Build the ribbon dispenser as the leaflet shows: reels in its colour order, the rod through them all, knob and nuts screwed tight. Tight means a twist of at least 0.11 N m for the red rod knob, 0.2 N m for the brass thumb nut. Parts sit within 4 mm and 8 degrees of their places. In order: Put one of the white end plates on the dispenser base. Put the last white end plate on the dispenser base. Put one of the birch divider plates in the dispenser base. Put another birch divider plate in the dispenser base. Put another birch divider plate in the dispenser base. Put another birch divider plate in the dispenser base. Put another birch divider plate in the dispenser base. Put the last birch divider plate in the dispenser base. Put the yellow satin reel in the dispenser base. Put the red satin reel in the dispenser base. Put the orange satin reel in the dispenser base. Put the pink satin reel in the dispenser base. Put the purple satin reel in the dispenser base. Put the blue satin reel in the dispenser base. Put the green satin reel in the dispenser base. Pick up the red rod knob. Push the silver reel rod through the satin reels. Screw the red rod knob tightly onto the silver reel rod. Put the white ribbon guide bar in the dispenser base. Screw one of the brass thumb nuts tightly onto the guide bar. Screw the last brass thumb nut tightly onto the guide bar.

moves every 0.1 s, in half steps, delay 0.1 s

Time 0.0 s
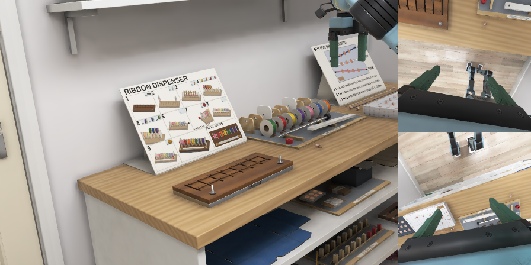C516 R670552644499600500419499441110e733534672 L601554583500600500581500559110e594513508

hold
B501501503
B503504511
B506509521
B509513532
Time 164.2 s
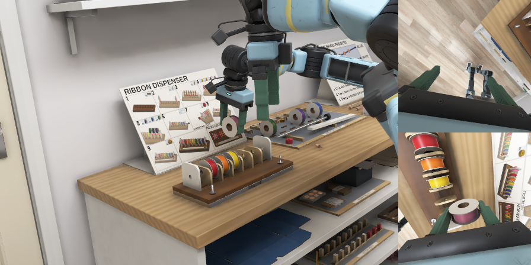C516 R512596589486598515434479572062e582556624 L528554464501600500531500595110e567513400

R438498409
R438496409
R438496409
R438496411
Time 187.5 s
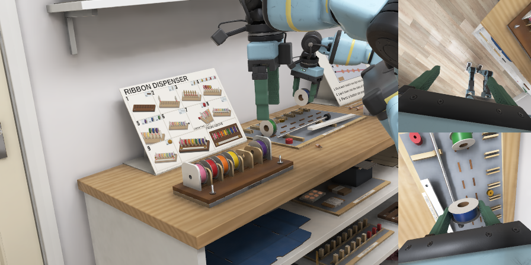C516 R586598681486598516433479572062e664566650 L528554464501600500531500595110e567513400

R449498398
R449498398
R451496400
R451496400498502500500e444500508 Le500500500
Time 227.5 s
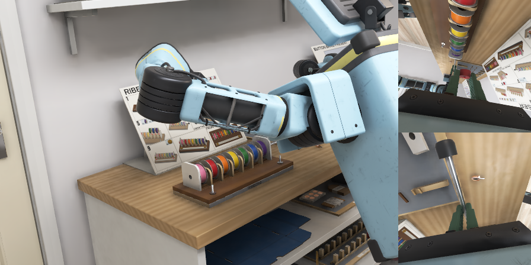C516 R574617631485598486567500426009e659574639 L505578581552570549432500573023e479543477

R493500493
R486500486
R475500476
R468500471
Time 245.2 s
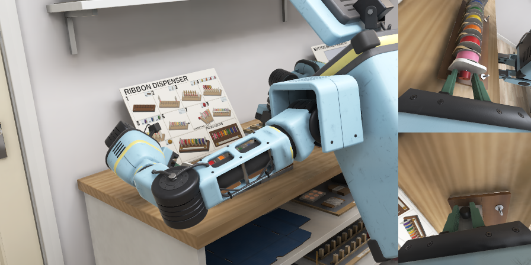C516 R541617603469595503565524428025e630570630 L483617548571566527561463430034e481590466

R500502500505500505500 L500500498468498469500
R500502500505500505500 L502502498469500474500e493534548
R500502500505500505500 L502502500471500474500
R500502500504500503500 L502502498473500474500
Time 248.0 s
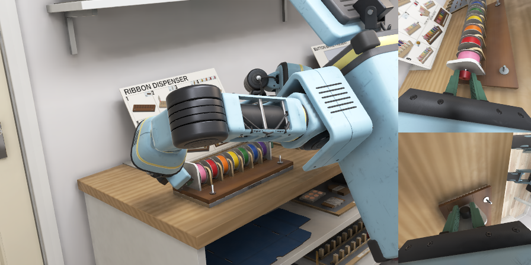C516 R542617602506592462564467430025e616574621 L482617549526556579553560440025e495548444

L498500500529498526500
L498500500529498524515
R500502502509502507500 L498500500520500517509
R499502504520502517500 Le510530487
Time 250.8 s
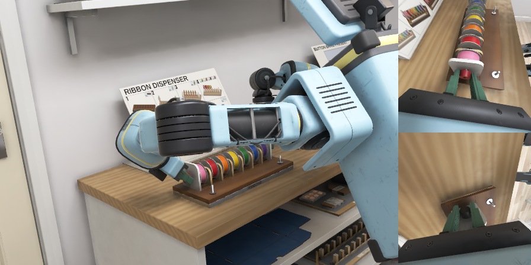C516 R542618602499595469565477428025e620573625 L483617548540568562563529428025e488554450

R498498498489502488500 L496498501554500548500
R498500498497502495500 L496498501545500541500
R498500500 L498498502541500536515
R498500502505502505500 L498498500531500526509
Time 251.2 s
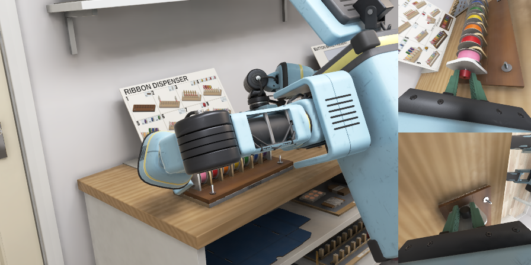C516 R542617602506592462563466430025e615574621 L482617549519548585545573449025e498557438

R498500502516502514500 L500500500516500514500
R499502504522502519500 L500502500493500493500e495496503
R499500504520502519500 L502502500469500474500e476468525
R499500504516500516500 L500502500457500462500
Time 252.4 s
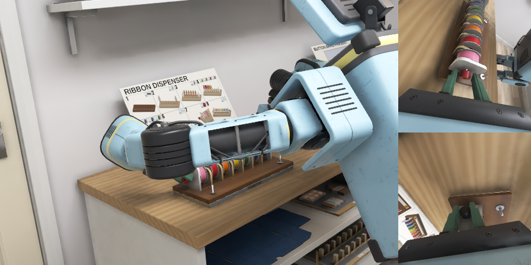C516 R541617603465593508563530429025e630567631 L483617547577561521557450435034e477573469

R500502502505500505500 L504500501437502443500
L502498500466502469500
R500502500 L502498500489502490500
hold
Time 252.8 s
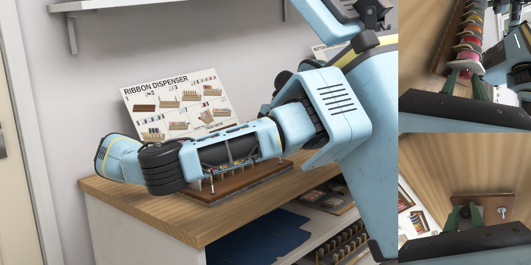C516 R541617603463592510563533430025e631567631 L483617547590543504540420454034e475583480

hold
R500502500500500500500 L500500500498500498480
hold
R500502500491500491500 L500500500496500497500
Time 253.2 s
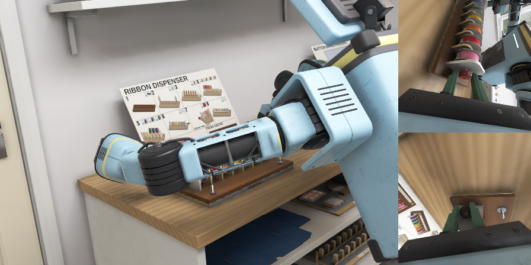C516 R541617603463592510563533430025e631567631 L483617547591542504539420455025e475583481

R500502500480500481500 L500500500502500502500
R500502498473500476500 L498502502531498526500
R500502498473500476500 L497502504559498553500
R500502498473502476500 L495500503572500566500
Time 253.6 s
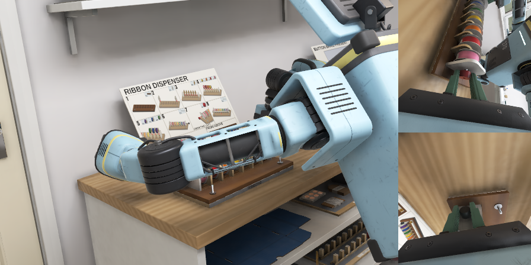C516 R541617603478597493567510426025e627569629 L483617547582556515552439440025e476577472

R500502498475502476500 L495500503575500569500e538404400
R500500498475502476500 L495498503575500569500
R498500498475502476500 L494498503575500569500
R498500498475502476500 L494498503572500564500
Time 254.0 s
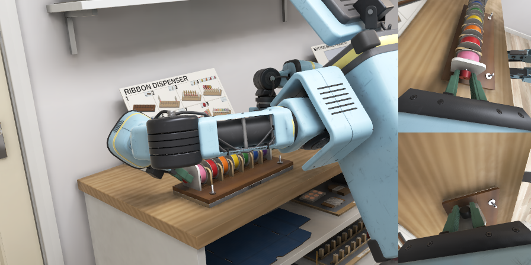C516 R542617602496596473566483427025e621571625 L483617548548570552565511425025e487557452

R498498498477502479500 L495498503570500562500
R498498500484502486500 L496498501559500553500
R498500500493502493500 L496498501551500543500
L498498502545500539500
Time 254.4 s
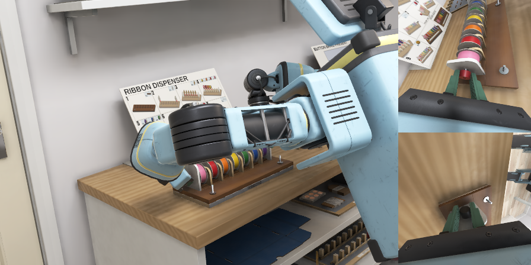C516 R542617602506592461563466430025e615572621 L482617549523553581550565443025e497557439

R500502500504502501500 L498500500538500533515
R500502502513502510500 L498500500524500519510
R497500504520502519500 L500500500504500503500e507520493
R499502504520502519500 L502502500478500481500e486488514
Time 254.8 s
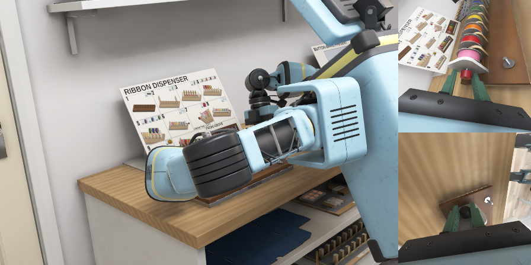C516 R541617602500595469565477428025e619571624 L482616549516541590539581456035e502566433

R499502504518502517500 L502502500460500466500
R498502502516500514500 L500502500451500457500
R498502502520500517500 L502502500443500448500
R497502504523502521500 L502502498434500440500
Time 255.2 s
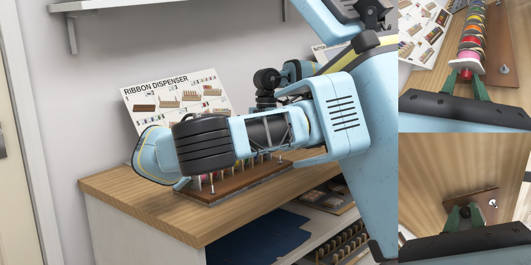C516 R541617602487598483567496426025e624570627 L482617549532562571559546433035e494557442

R499502504523500523500 L502504498428500436500
R497502504525500522500 L502502498426498433500
R497502504525500522500 L504502499424498433500
R497502504523500521500 L504500499425500431500
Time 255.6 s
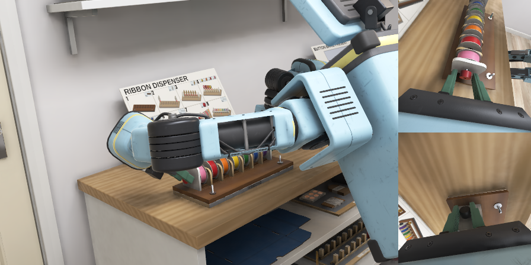C516 R541617603470595502565522427025e629567630 L483617548565568534564475428035e481566461

R500502502516500514500 L504500499425502429500
R500502502509500507500 L504500499426502433480e471568605
R498502500503500505500 L504498501451502457500
L502496500480502481500
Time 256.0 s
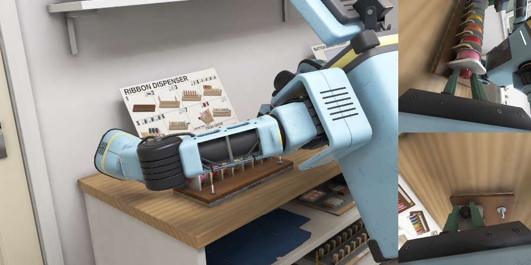C516 R541617603463592510563533429025e631567631 L483617547590544505541421454025e474580480

R500502500493500493500 L502500500495500493500
R500502500480500481500e483498492 L502500502502500500500
R500502498473500476500 L500500502527500524500
R500502498473500476500 L497502504558500550500
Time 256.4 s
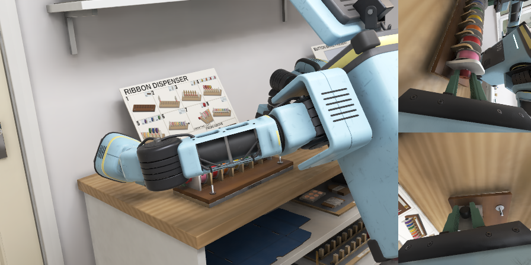C516 R541617603473596499566518427025e629567630 L483617547588547507544425450024e475579478

R500502498473500476500 L497500504574500565500
R498502498475502476500 L495498503575500569500
R498500498475502474500 L495498503575500569500
R498500498475502474500 L495498503576502567500e561432406
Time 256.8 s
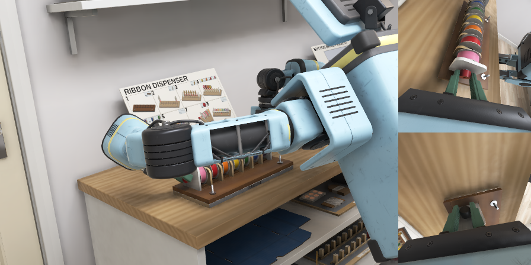C516 R541617602491597479567491426025e623569626 L483617548558570542566490425024e483563456

R498500498473502476500 L495498503574502567500
R498500498475502478500 L495498503572500564500
R498500498484502484500 L496500501563500555500
R498500498493502493500 L496498501552500546500
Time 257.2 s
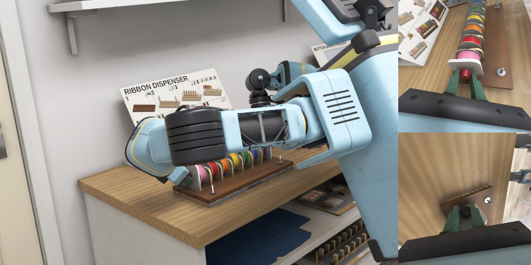C516 R542617602506593463564468430025e616571621 L482617549527558577555557438024e496557440

R498500500496502497500 L498498502545500541500
R500500502504502503500 L500498500538500533514
R498502502514502512500 L500500500522500519510
R498502502522502519500 L500500500498502498500e500510500
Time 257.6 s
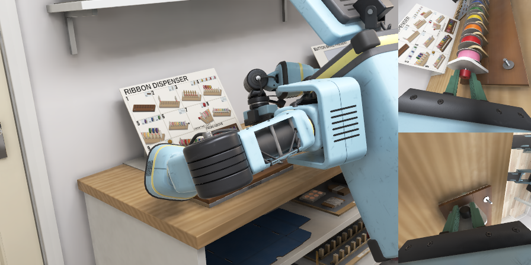C516 R541617601503594466565472429025e617571623 L482616549515541590538582457034e503567433

R499502504520502519500 L500502500473502474500e479478517
R499502504516502516500 L500504500457500462500
R498502502518502517500 L500504500448498454500
R497502504522500519500 L502504500437500443500e443478561
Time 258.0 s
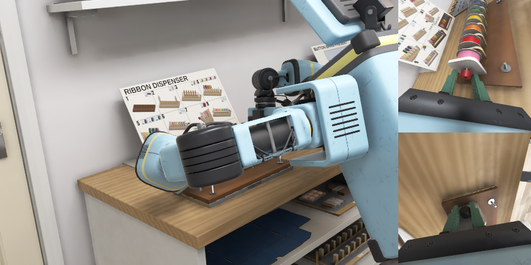C516 R541617602489597480567492426025e623569627 L482617548527559576555555438034e496560439

R497502504523500521500 L502502500428500436500
R497502504525500524500 L502502498424500433500
R497502504527500524500 L504502499425500431500
R497502504525500522500 L504500499425500431500
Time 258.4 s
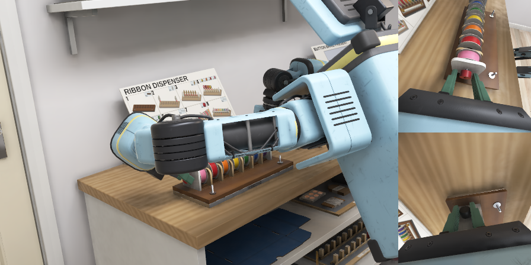C516 R541617602472596499566518427025e628566630 L483617548560570539565486426034e482565457

R497502504522500519500 L504500499425500431500
R498502502513500512500 L504500499425500431500
R500502502505500505500 L502500498436502441500
L502498500464502467500
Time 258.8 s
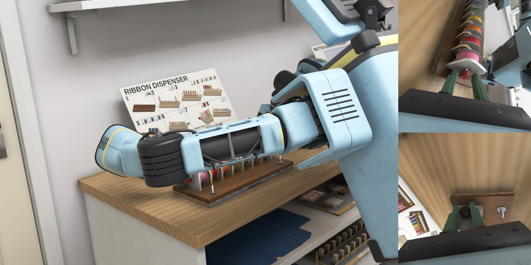C516 R540617603463592509563532430025e631565631 L483617547589546507543424451034e475579479

L502498500
hold
hold
hold
R498502500502500500500 L500502500498500500480
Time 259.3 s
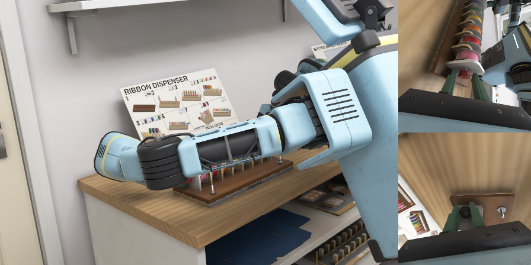C516 R541617603463592510563533430025e631565631 L483617547590542504540420454034e474580481

L500500500496500497500
R500504500491500491500
R502504500478502481500 L500500502504500503500
R502504500475502476500 L498502502529500526500
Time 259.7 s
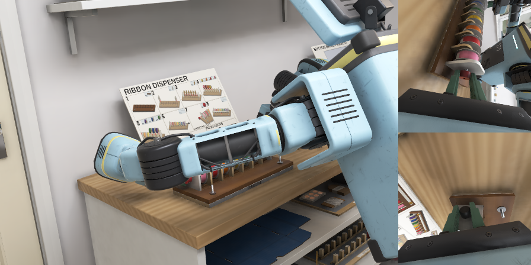C516 R540617603465593508564530429025e630565631 L483617547591542504539419456023e474580481

R500502500473500476500 L498502502557500552500
R500502498473500476500 L496502501574500565500
R500502498473502476500 L494500503575500569500
R500502498475502474500 L494500503575500569500e555430395
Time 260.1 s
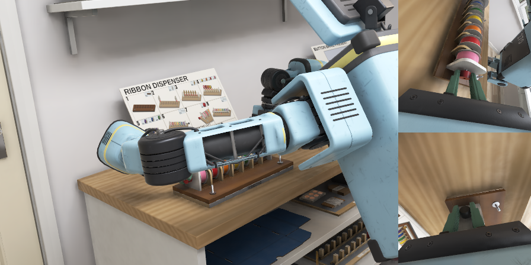C516 R541617602484598485567500426025e624569627 L483617548570566528562464430023e480567461

R500500498475502474500 L494500503576500567500
R498500498475502476500 L494498503576500567500
R498500500477502479500 L494498503574500565500e568484419
R498500500484502486500 L494498501565500557500
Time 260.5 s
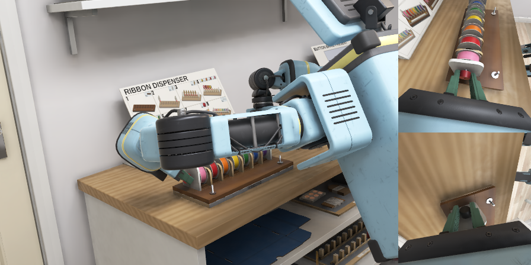C516 R542617602502594466565473429025e617571622 L483617548536566566561537430023e494558442

R498500500493502493500 L494500501552500548500
L496500499547500541515
R500502502507502505500 L496500499536500531511
R497502504516502514500 L498500500518500515500
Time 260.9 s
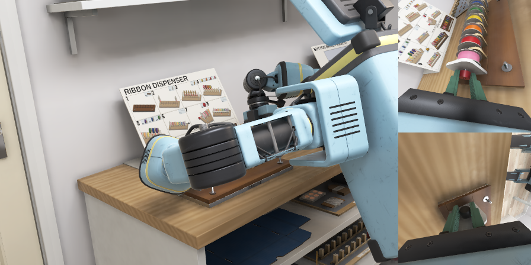C516 R541617601506592462564467430025e616571622 L482616549516544588541578454037e503568433

R497502504522502519500 L500502500493500493500e495498503
R499502504520502517500 L502502502470500472500
R499502504518502515500 L502502502455500459500
R497502504518500517500 L502504500444500452500
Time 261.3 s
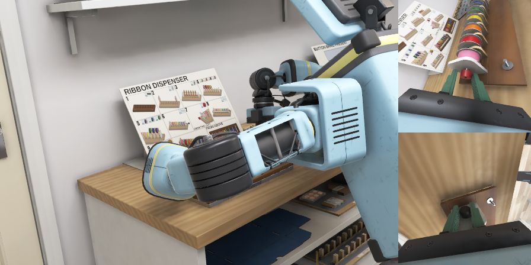C516 R541617602494597476566486426025e622569626 L482616549521551584548569446034e498562437

R497502504522500519500 L502502498435500443500e440488566
R497502504525502522500 L502502498428500434500
R497502504527500524500e524476513 L502502498425500431500
R497502504525500524500 L504502499424500433500
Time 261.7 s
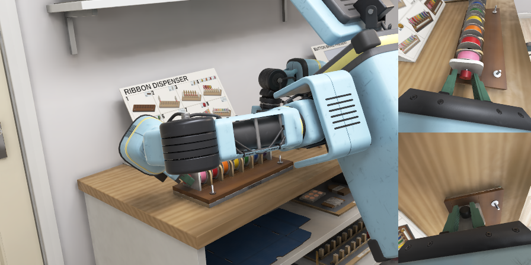C516 R541617602478597493566509426025e627565629 L482617548549570552566510425034e485563453

R497502504525500522500 L504500499424500433500
R497502504520500519500 L504500499425500431500
R500502502511500510500 L504500499427500431500
R500502502505500505500 L502500500441502445480
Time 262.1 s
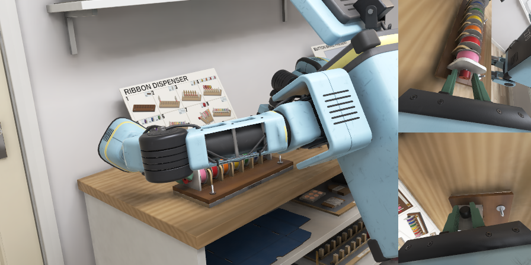C516 R540617603464593509563531429025e630563630 L483617547582556515553439441034e475576475

R498502502504500503500 L502500500470502472500
R500504502497500495500 L502498500491500491500
R500504500484500486500 L500500500496500497500
R500504500477502477500 L498500502514500512500
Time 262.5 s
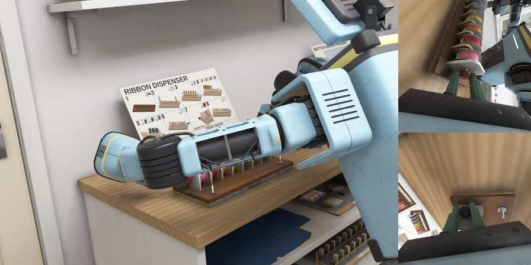C516 R540617603465593508564530429025e630564630 L483617547591541504539419456023e474580481

R500504500473502474500 L498502502545500541500
R500504498473502476500 L498502502568500562500
R500502498473502476500 L495502503575500569500
R500502498473502476500 L494500503575500569500
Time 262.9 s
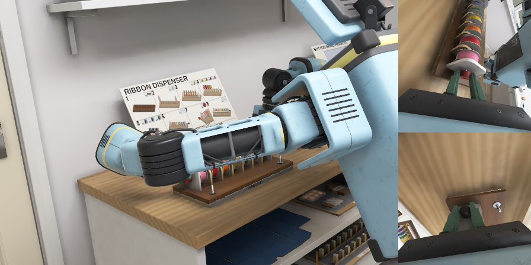C516 R541617602482598488567504426025e625567628 L483617548574563523559455433023e479569464

R498502498473502476500 L494500503575500569500e561438395
R498500498475502474500 L494500503577500569500
R498500500475502476500 L494498503576500567500
R498500500478502481500 L494498503568500560500
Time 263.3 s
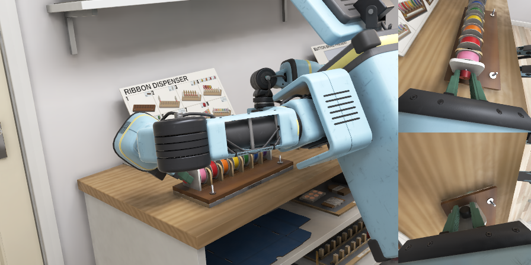C516 R541617602500595469565477428025e617570623 L483617548540568562563529428023e492558444

R498500500489502488500 L494498503558500550500
R498502500497500495500 L496500501549500543500
R498502502502500500500 L496500499543500538514
R498502502511502510500 L496500501527500524511
